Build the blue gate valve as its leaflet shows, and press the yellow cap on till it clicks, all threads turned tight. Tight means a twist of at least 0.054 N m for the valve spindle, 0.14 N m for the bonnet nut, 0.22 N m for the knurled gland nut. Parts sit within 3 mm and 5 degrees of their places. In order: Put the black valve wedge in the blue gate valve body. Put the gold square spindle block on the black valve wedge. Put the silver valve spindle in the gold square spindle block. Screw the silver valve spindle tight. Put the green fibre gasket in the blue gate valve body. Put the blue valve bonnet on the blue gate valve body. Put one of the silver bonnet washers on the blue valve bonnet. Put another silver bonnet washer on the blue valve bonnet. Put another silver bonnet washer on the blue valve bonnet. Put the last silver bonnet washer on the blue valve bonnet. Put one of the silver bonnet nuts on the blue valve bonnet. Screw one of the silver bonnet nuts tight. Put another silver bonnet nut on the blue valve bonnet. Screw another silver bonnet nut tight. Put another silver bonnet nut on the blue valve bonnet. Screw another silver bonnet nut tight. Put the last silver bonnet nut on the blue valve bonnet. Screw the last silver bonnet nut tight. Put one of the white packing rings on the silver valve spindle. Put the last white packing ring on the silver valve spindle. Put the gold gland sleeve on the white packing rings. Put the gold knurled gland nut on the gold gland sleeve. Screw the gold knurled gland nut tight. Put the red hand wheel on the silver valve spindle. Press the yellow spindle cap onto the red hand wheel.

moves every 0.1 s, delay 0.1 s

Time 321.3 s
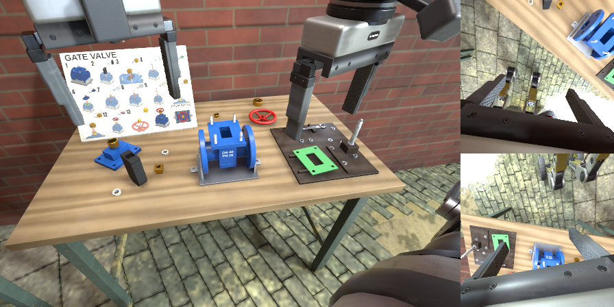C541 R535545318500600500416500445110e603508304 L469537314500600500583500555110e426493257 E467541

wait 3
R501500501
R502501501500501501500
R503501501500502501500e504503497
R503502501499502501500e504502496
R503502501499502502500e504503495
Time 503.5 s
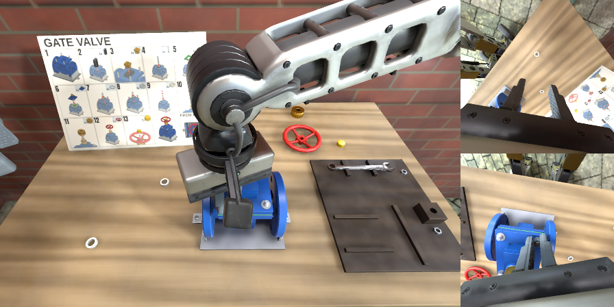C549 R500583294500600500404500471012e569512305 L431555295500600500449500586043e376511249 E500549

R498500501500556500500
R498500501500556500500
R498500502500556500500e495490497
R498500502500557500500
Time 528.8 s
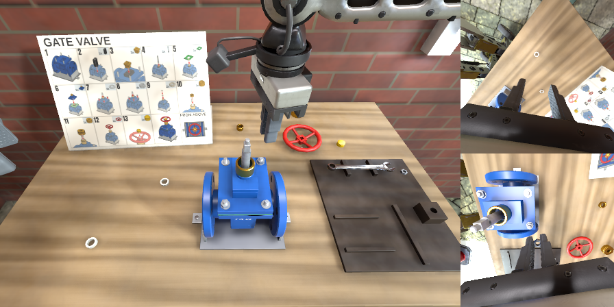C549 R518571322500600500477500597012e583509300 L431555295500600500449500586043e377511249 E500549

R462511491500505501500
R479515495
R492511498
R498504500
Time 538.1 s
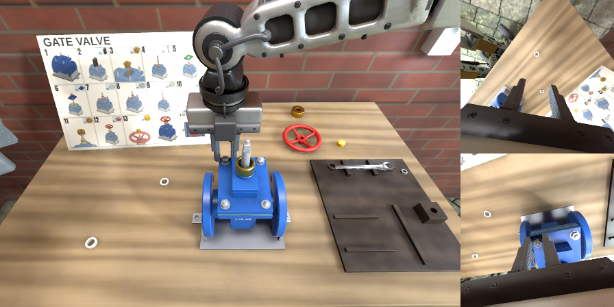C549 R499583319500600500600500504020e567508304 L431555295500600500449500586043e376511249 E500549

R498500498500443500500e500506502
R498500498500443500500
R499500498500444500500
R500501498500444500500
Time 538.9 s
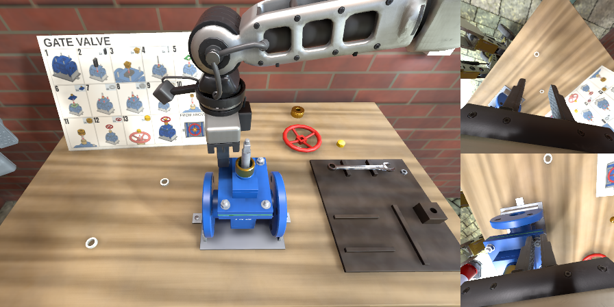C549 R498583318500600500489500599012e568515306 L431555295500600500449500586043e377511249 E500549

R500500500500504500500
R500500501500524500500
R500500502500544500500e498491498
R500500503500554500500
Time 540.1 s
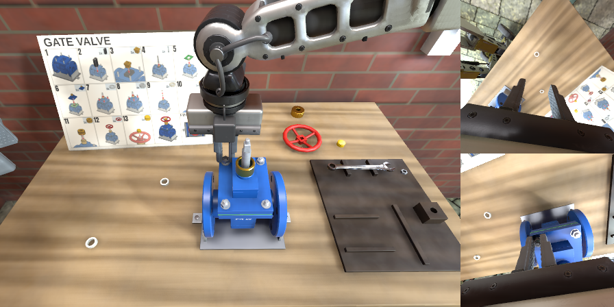C549 R499583319499600500600501501012e567507304 L431555295500600500449500586043e377511249 E500549

R501500501501509500510
R500500501501479500508
R498500500500456499500
R497500500500445499500
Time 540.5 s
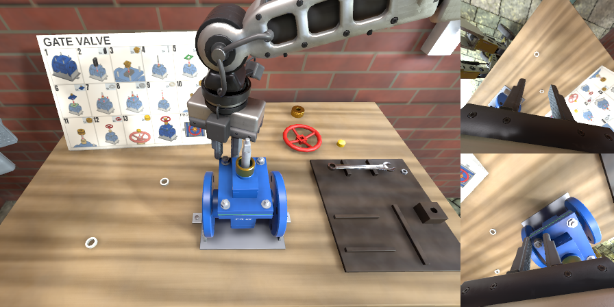C549 R500583319499600500597501474020e567505303 L431555295500600500449500586043e377511249 E500549

R497500499500443500500
R498500499500444500500
R498500498500444500500
R498500498500443500500
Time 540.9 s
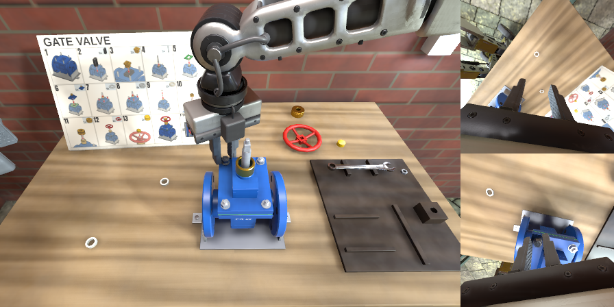C549 R499583319500600500590500544020e567510305 L431555295500600500449500586043e377511249 E500549

R499500498500443500500e501504501
R499500498500444500500
R500500498500448500487
R500500498500467500500
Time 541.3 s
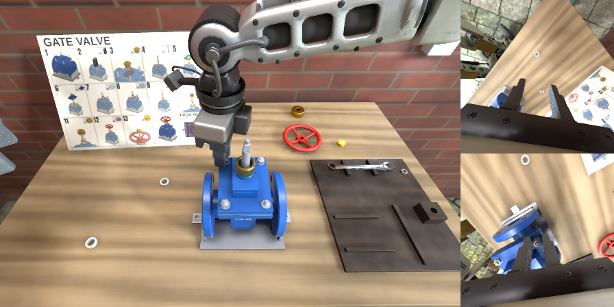C549 R498583318500600500517500599020e567513305 L431555295500600500449500586043e377511249 E500549

R500500499500488500500
R500500500500498500500
R500500500500504500500
R500500501500524500500
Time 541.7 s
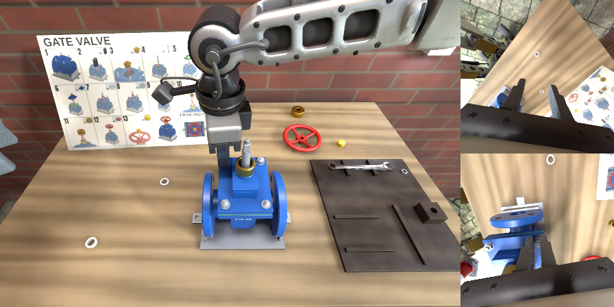C549 R498583318500600500487500599012e568514306 L431555295500600500449500586043e377511249 E500549

R500500502500544500500
R501500503500554500500
R501500503500556500500
R502500502500557500500e498491498
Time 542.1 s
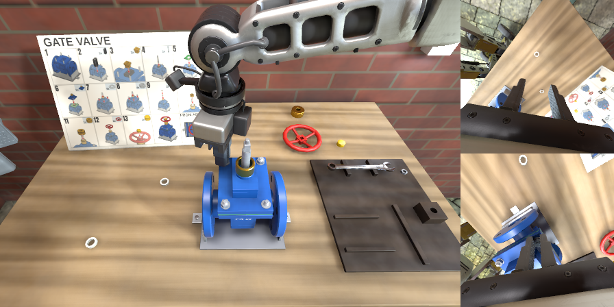C549 R498583318500600500540500592012e567513305 L431555295500600500449500586043e377511249 E500549

R502500502500556500500
R503500502500556500500
R503500501500556500500
R503500501500557500500e498487496
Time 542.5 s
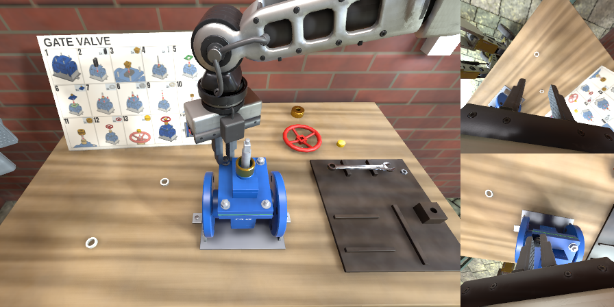C549 R499583319500600500591500541012e567510305 L431555295500600500449500586043e377511249 E500549

R503500500500553499500
R502500500500533499500
R501500501500508499510
R500500501500479500508
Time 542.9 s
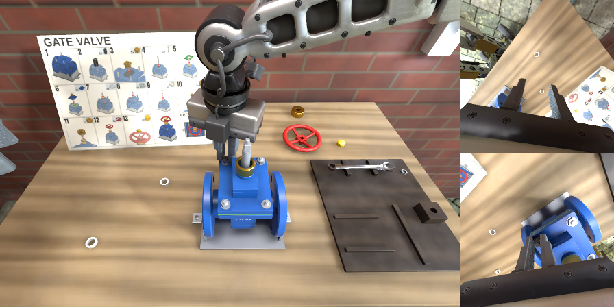C549 R500583319500600500593500463012e566505303 L431555295500600500449500586043e377511249 E500549

R498500500500456500500
R497500499500445500500
R497500499500443500500
R498500499500444500500
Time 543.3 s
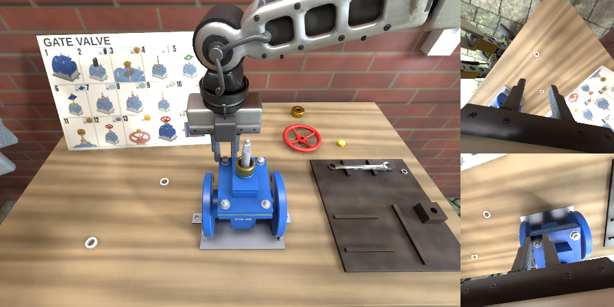C549 R499583319500600500599500515020e567508304 L431555295500600500449500586043e377511249 E500549

R498500499500444500500
R498500499500443500500e501504501
R499500498500444500500
R499500497500444500500
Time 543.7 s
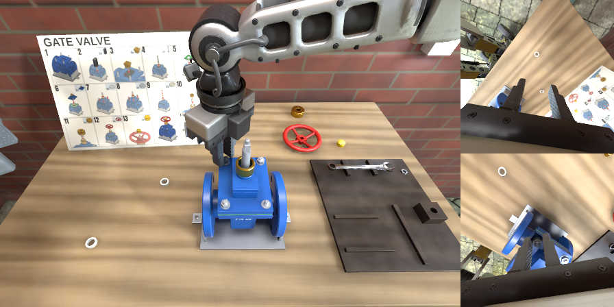C549 R498583319500600500564500577020e567512305 L431555295500600500449500586043e377511249 E500549

R499500497500447500487
R500501498500467500500
R500500500500488501500
hold
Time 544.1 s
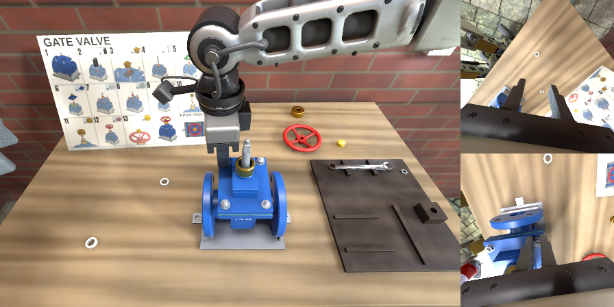C549 R498583318500600500489500599012e568514306 L431555295500600500449500586043e377511249 E500549

R500500500500500500500
hold
hold
R500500501500524500500
R500500502500547500500
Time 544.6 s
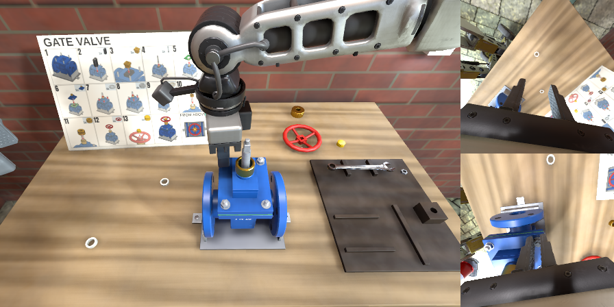C549 R498583318500600500491500600012e568515306 L431555295500600500449500586043e377511249 E500549

R501500503500555500500
R501500503500556500500e498491498
R502500503500557500500
R502500502500556500500
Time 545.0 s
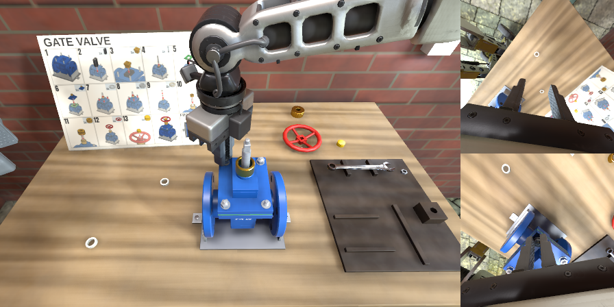C549 R498583319500600500567500575012e567512305 L431555295500600500449500586043e377511249 E500549

R502500502500556500500
R503500501500556500500
R503500501500557500500e497489497
R503500501500553499500
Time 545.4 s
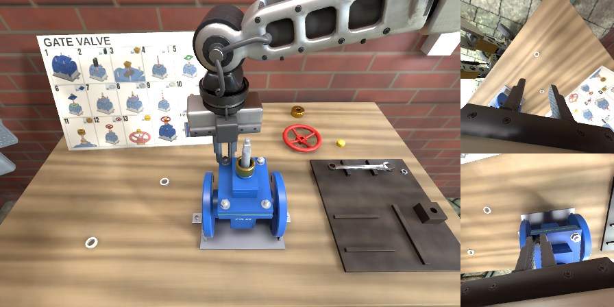C549 R499583319500600500599500511012e567509304 L431555295500600500449500586043e377511249 E500549

R502500501500533499500
R501500501500508500510
R500500501500479500508
R498500500500456499500
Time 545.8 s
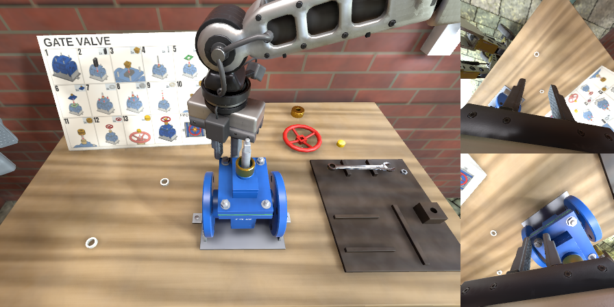C549 R500583319500600500593500463022e567506303 L431555295500600500449500586043e377511249 E500549

R497500500500445500500
R497500499500443500500
R498500499500444500500e500506502
R498500498500444500500
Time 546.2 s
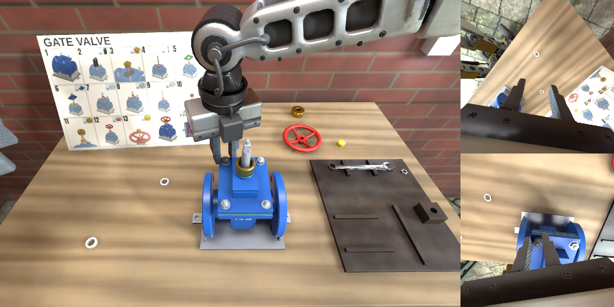C549 R499583319500600500590500544020e567510305 L431555295500600500449500586043e376511249 E500549

R498500498500443500500
R499501498500443500500
R499500498500444500500
R500500497500448500487
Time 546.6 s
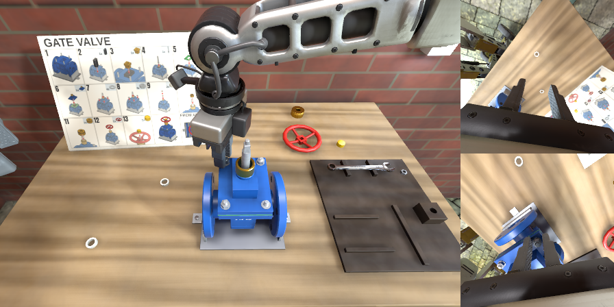C549 R498584319500600500537500593020e567513306 L431555295500600500449500586043e377511249 E500549

R500500498500467500500
R500501500500488500500
hold
R500501500500504500500
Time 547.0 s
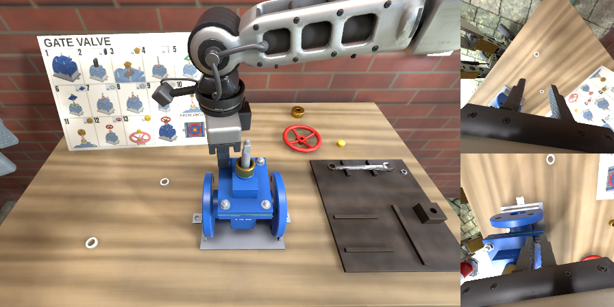C549 R498584318500600500487500599012e568515306 L431555295500600500449500586043e376511249 E500549

R500501501500523500500e499495499
R500501502500544500500
R501501503500555500500
R501501503500557500500
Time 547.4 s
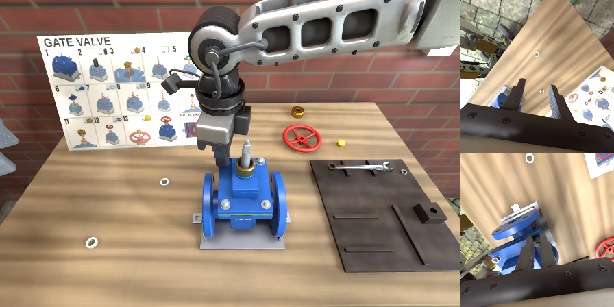C549 R498584318500600500530500595012e567514306 L431555295500600500449500586043e377511249 E500549

R502501502500556500500e498492498
R502501502500556500500
R503501502500557500500
R503501501500557500500
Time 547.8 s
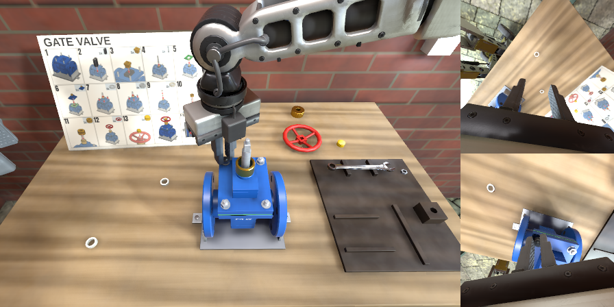C549 R499583319500600500591500541012e567510305 L431555295500600500449500586043e377511249 E500549

R503501501500556500500
R503500500500552500500e498488496
R502500500500533500500
R501500501500509499510
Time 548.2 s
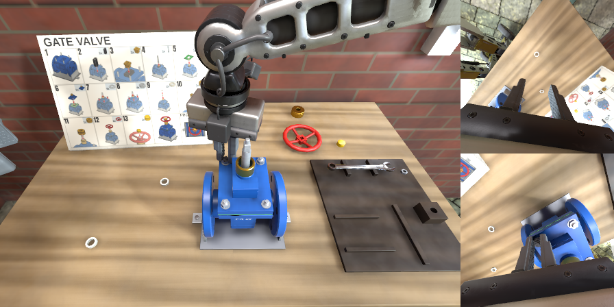C549 R500583319500600500596500472012e567506304 L431555295500600500449500586043e377511249 E500549

R500500501500479499508
R498500500500455500500
R497500500500445501500
R497500500500444500500
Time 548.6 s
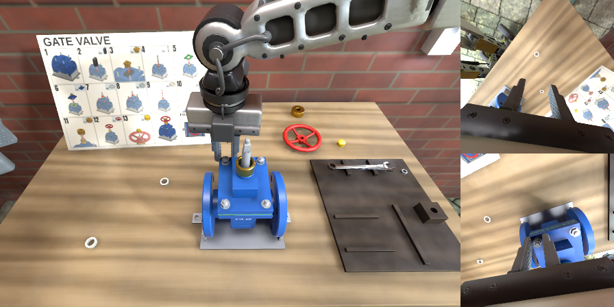C549 R499583319500600500600500494020e567507304 L431554295500600500449500586043e377511249 E500549

R497500499501444500500
R498500498500443500500
R499500498500443500500e500506502
R499500498500444500500
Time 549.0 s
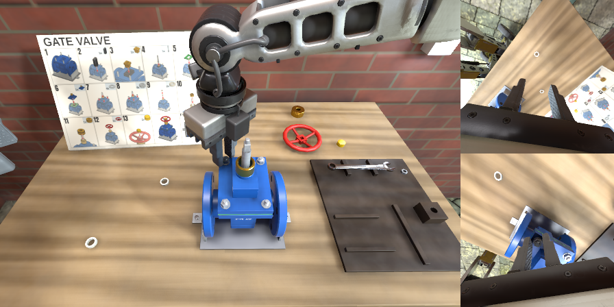C549 R498583319500600500571500570020e567512305 L431554295500600500449500586043e377511249 E500549

R499500498500444500500
R499501498500447500487
R499500499500467500500
R500500499500488500500
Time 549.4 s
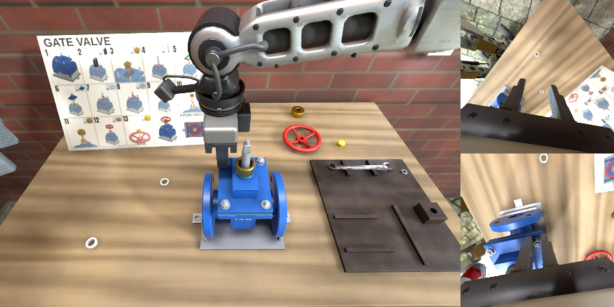C549 R498584318500600500491500600012e568515306 L431555295500600500449500586043e376511249 E500549

hold
R500500500500504500500
R500500501500524500500
R500500502500544500500e499491498
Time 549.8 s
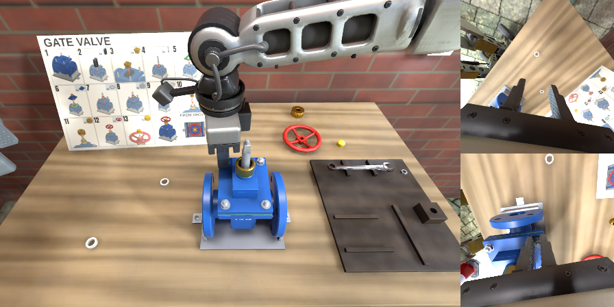C549 R498584318500600500489500599012e568515306 L431555295500600500449500586043e377511249 E500549

R501500503500554500500
R501500503500556500500
R502500502500557500500
R502500502500557500500
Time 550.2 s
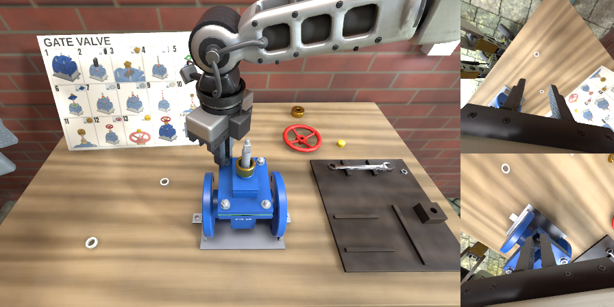C549 R498584319500600500558500581012e567512305 L431555295500600500449500586043e377511249 E500549

R503500502500556500500
R503500501500556500500
R503500501500556500500e499487496
R503500500500553500500
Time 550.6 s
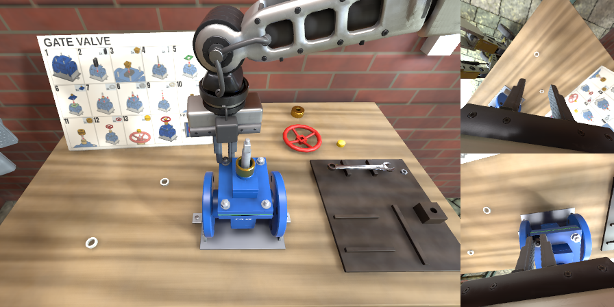C549 R499584319500600500600500501012e567509305 L431555295500600500449500586043e377511249 E500549

R502500500501533499500
R501500500500512499500
hold
R501500501500500500500
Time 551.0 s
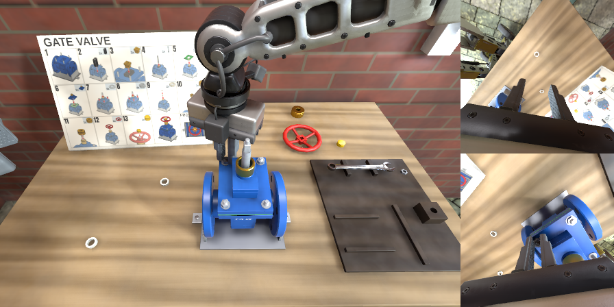C549 R500584319500600500592500461012e566506303 L431555295500600500449500586043e377511249 E500549

R500500501500496500510
R499500501500477500508
R498500500500456500500
R498500500500445500500
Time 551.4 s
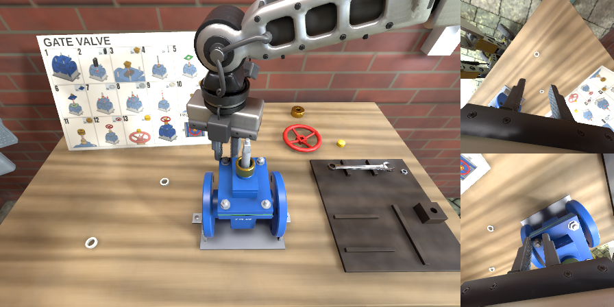C549 R500584319500600500597500475020e567507304 L431555295500600500449500586043e377511249 E500549

R498500499500443500500
R497500499500444500500
R497500498500444500500
R498500498500443500500
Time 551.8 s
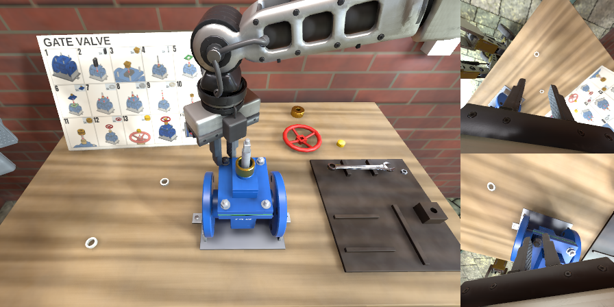C549 R498583319500600500579500562020e567511305 L431555295500600500449500586043e377511249 E500549

R499500498500443500500e501505501
R500500497500444500500
R499500497500448500487
R500501499500467500500
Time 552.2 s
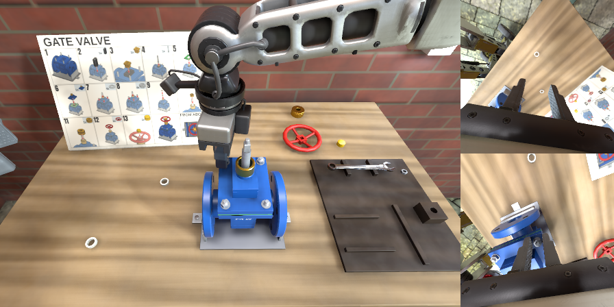C549 R498583318500600500507500600017e567514306 L431555295500600500449500586043e377511249 E500549

R500501500500488500500
R500501500500498500500
R500501500500504500500
R500500501500524500500
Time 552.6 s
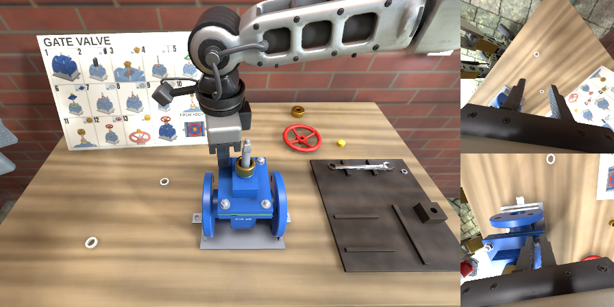C549 R498583318500600500487500599012e568515306 L431555295500600500449500586043e377511249 E500549

R500500502500544500500
R500500503500554500500e498490498
R501500503500556500500
R502500503500557500500
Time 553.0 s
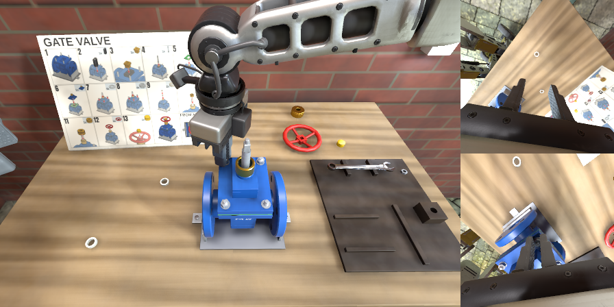C549 R498583318500600500540500592012e567513306 L431555295500600500449500586043e377511249 E500549

R502500502500557500500
R502500502500556500500
R503500501501556500500
R503500501501556500500
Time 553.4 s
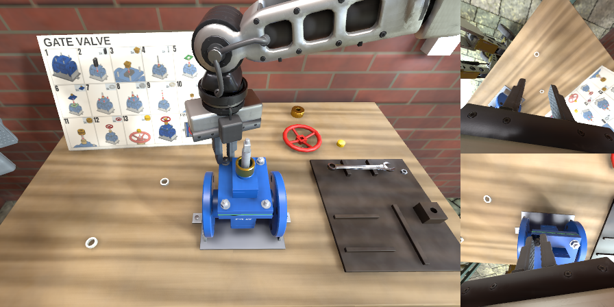C549 R499584319500600500598500522012e567510305 L431555295500600500449500586043e377511249 E500549

R503500501500553500500e498489497
R502500501500533500500
R501500501500508499510
R500500501500479499508
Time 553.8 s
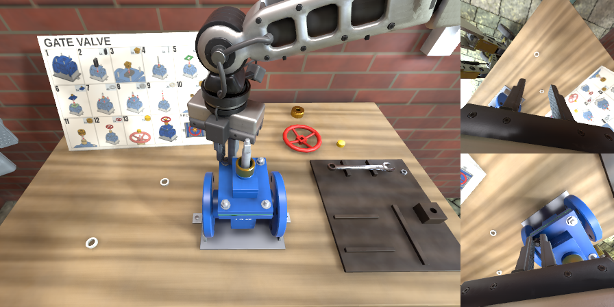C549 R500584319500600500593500463012e567507304 L431555295500600500449500586043e377511249 E500549

R498500501500456500500
R497500500500445500500
R498500499500443500500
R498501498500444500500
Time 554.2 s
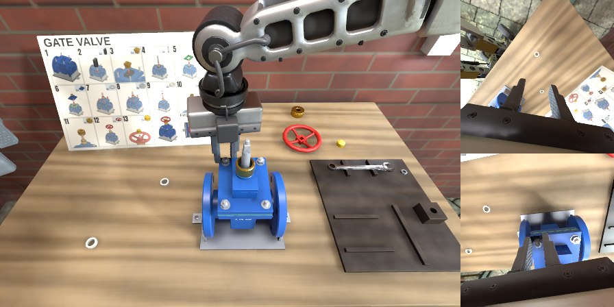C549 R499584319500600500597500525020e567509305 L431555295500600500449500586043e377511249 E500549

R498500499500444500500
R498500498500443500500e500505501
R498500498500443500500
R499500497500444500500
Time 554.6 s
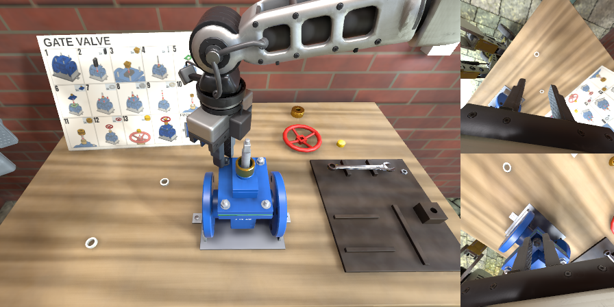C549 R498584319500600500546500589020e567513305 L431555295500600500449500586043e377511249 E500549

R500500497500448500487
R500500499500467500500
R500500500500488500500
hold
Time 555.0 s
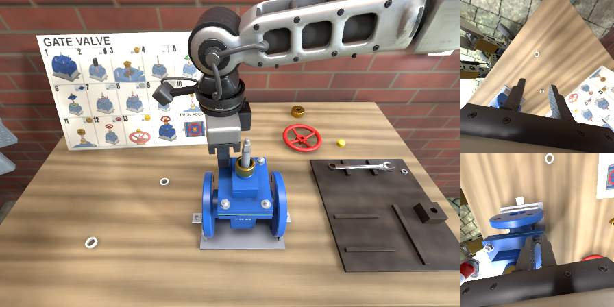C549 R498584318500600500489500599012e568515306 L431555295500600500449500586043e377511249 E500549

R500500500500504500500
R500500501500523500500
R500500502500544500500
R500500503500555500500e498490498
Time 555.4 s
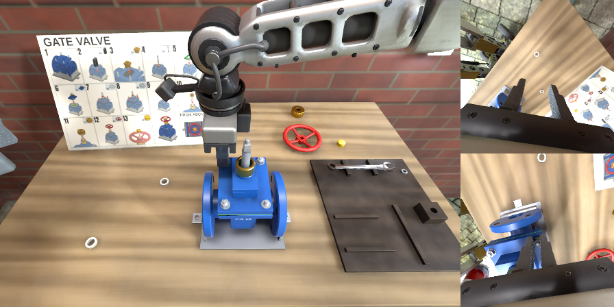C549 R498584318500600500510500599012e568515306 L431555295500600500449500586043e377511249 E500549

R501500503500556500500
R501500503500556500500
R502500502500556500500
R502500502501557500500
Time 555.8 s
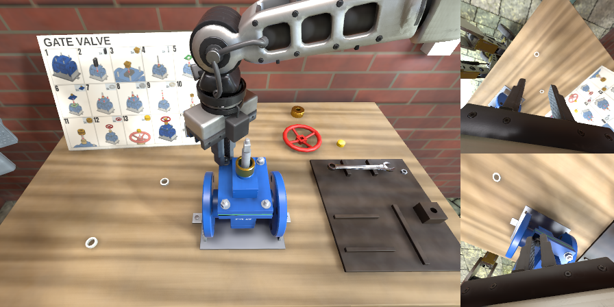C549 R498584319500600500580500559012e567512305 L431555295500600500449500586043e377511249 E500549

R503500502501557500500
R503500501500556500500
R503500501500552500500e498489497
R502500501500533500500
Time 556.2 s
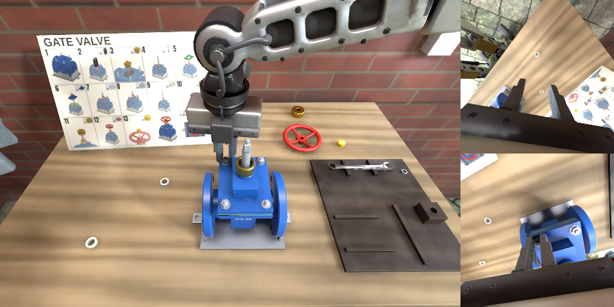C549 R499584319500600500598500481012e567509304 L431555295500600500449500586043e377511249 E500549

R501500501501509500510
R500500501501479500508
R499500500500455499500
R497500500500445499500
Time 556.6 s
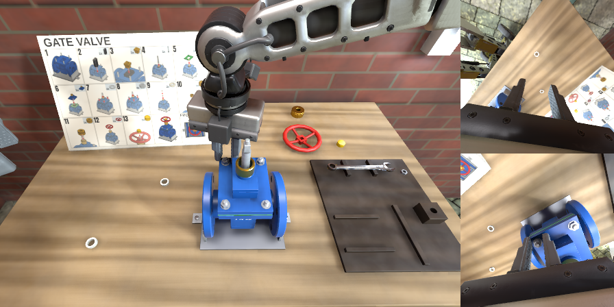C549 R500584319500600500599500484020e567507304 L431555295500600500449500586043e377511249 E500549

R497500500500444500500
R497500499500444500500
R498500499500444500500
R498501498500443500500
